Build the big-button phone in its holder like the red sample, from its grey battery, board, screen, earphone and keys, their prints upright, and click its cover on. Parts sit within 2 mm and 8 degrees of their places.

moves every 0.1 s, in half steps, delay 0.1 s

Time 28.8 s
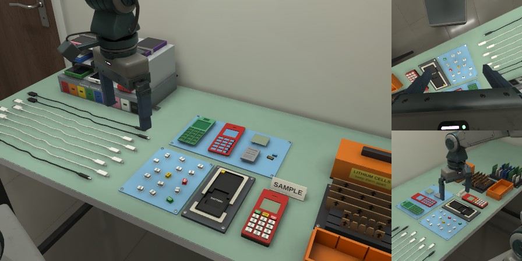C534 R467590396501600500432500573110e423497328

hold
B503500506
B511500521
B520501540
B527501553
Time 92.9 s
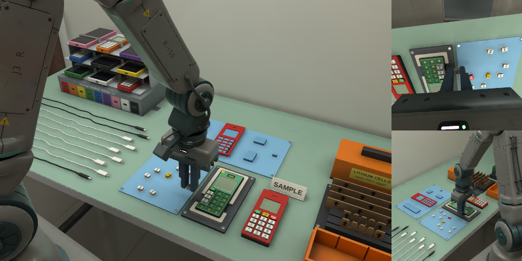C534 R501635388500600501413500548012e460506356

R516510475
hold
hold
hold
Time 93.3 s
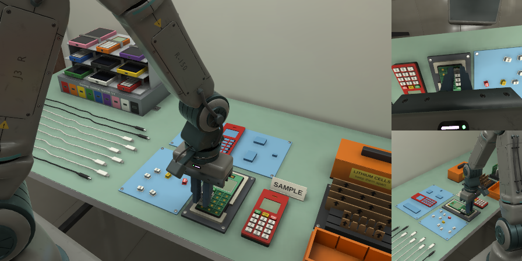C534 R504637383500600500412500548012e461506355

hold
R501506502
R501514502
R500516500
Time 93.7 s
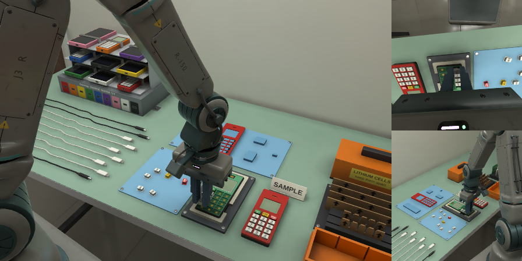C534 R504638383500600500412500548012e463507356

R499512498
R500506500
hold
hold
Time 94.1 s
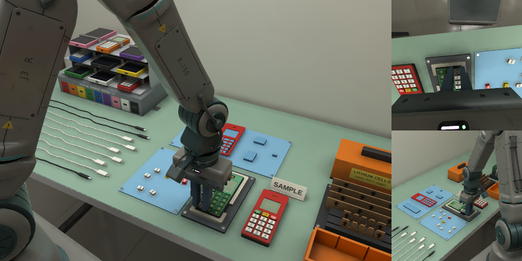C534 R504640383500600500412500548012e464508356

hold
R500500500501498502505
hold
R500500500500500500500
hold
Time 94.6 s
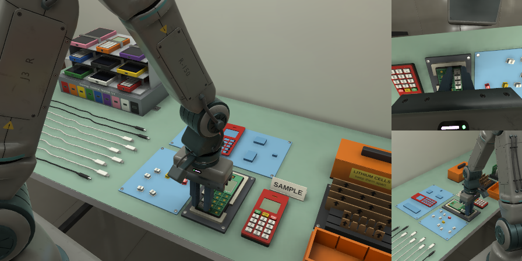C534 R504640383500600500412500547017e464508356

hold
hold
R500492500
R498484501500498500500
R496482508500480500500
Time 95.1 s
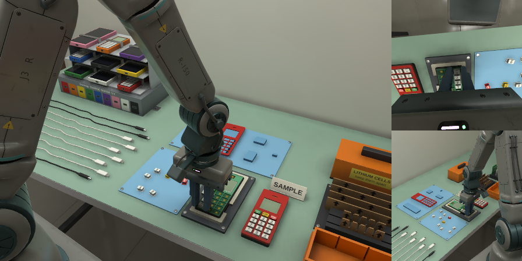C534 R504639383500600500412500547017e463507356

R494484519500458500500
R489490529500432500500
R486496537500412500500
R483500542500404500500
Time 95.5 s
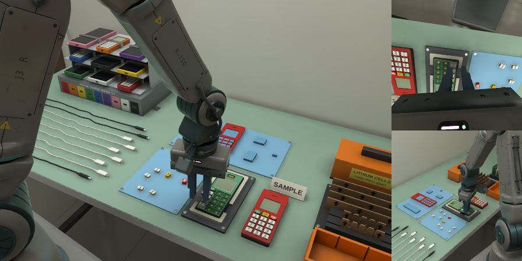C534 R502636388500600500401500510017e462507355

R484500544502402499500
R483500542503402501500
R483502540501402502500
R483506542500402500500
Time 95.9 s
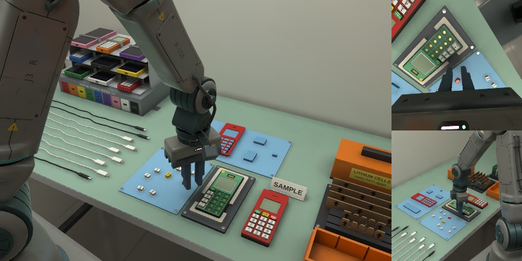C534 R498636397500600500420500440017e466508355

R483512540502406499500
R488520532502426499500
R493524522500448500500
R494516513500474500500
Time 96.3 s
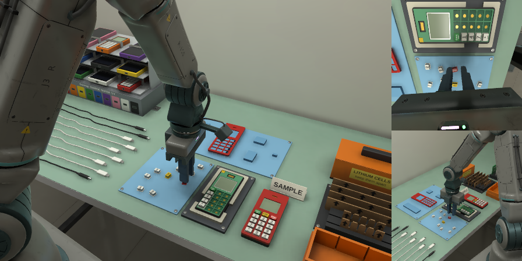C534 R495639405500600500470500405017e471512358

R497506503
hold
R502500499500500500500
R500500500
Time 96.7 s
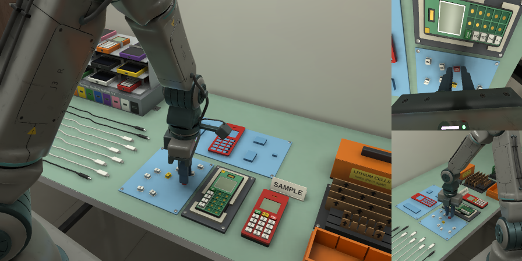C534 R495641406500600500477500403017e472512358

hold
hold
hold
R500504500
R500508500500502500500
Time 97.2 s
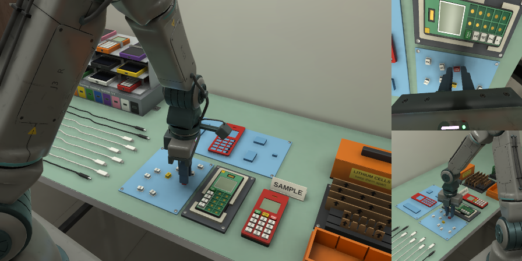C534 R495641406500600500477500403017e472512359

R502512499
R500510500
R499506498
hold
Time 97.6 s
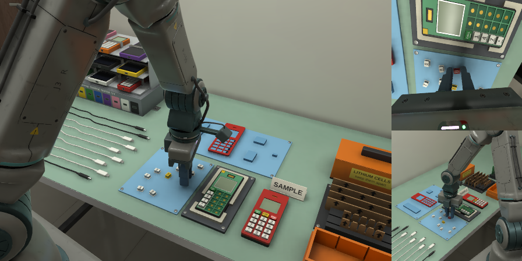C534 R495643406500600500476500403017e473513360

R500500500
R500500500500500500493
R500500500
hold
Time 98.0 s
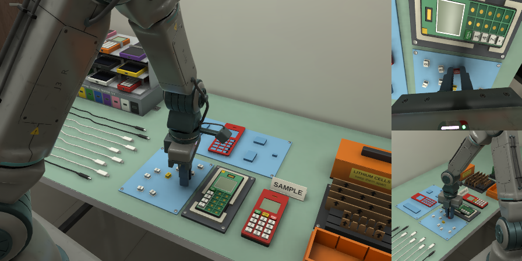C534 R495643406500600500476500403012e473513360

hold
R500492500
R502480499500504500500
R509464495500520500500
R519456489500542500500
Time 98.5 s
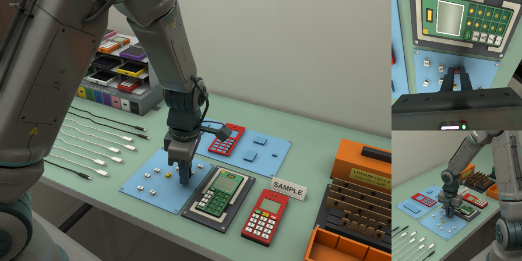C534 R495640406500600500473500404012e471511357

R531470480500568500500
R538490476500588500500
R542500474500596500500
R544500474498596501500
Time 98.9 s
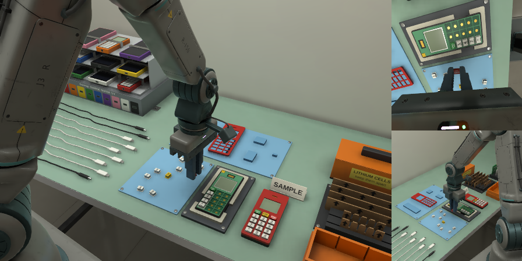C534 R502635401500600500427500432012e468509356

R544500474498596501500
R544502474500598500500
R543502472499598498500
R542502474497592499500
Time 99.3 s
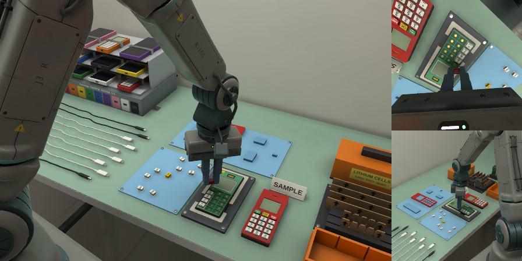C534 R512635395500600500400500499012e468510358

R533506480498574501500
R521512486500552500500
R510510492500526500500
R504504499
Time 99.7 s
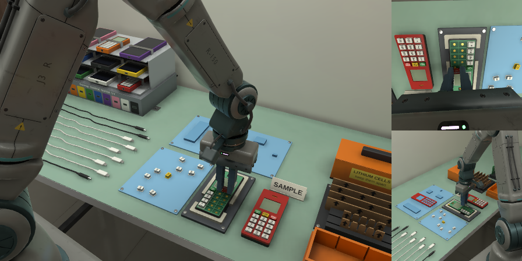C534 R518637391500600500412500547012e470512360

hold
hold
R498500501500500500500
hold
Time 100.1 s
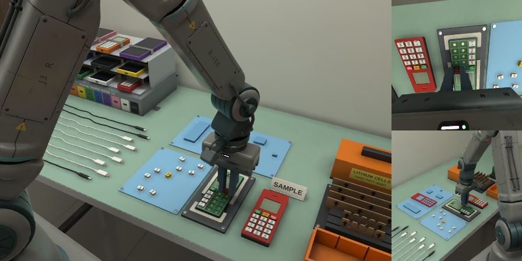C534 R518637391499600500412499547012e470512360

hold
hold
R501506497
R501514497
R500516500
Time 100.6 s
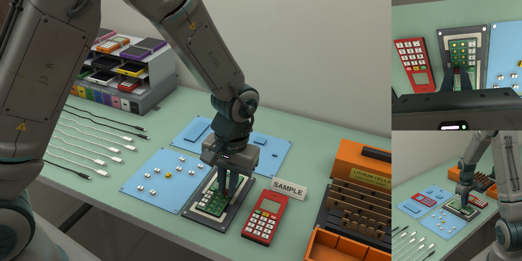C534 R518638391499600500412499547012e471512360

R500512500
hold
hold
hold
R500500500500500500505
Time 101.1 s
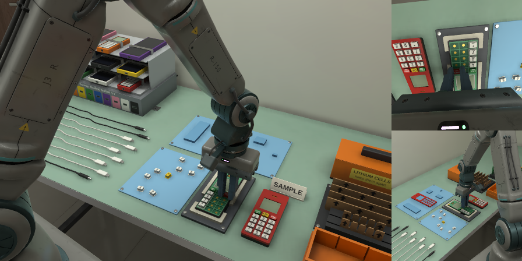C534 R518640391499600500412499547012e472513361

hold
hold
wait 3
R500492500
R496486501
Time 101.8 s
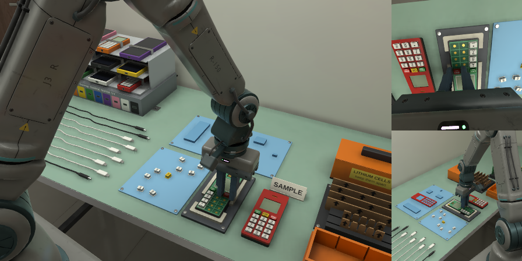C534 R518640391499600500412499547017e472513361

R476482504
R450482508500498500500
R417486513500494500500
R395494517500492500500
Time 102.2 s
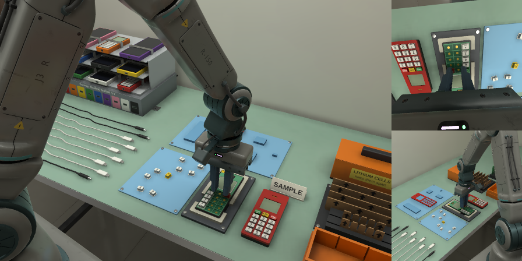C534 R510636392500600500411500546017e464509360

R385500518500494500500
R385500518500494500500
R385504518500492500500
R389510517500492500500
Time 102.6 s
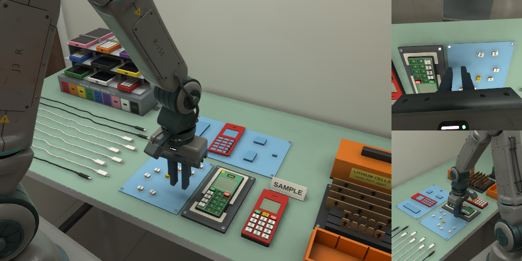C534 R486636397500600500409500542017e452504360

R412520515500494500500
R440526509
R470518505
hold
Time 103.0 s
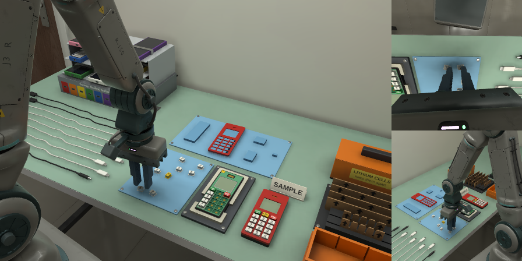C534 R469640399500600500408500538017e448504364

hold
hold
hold
hold
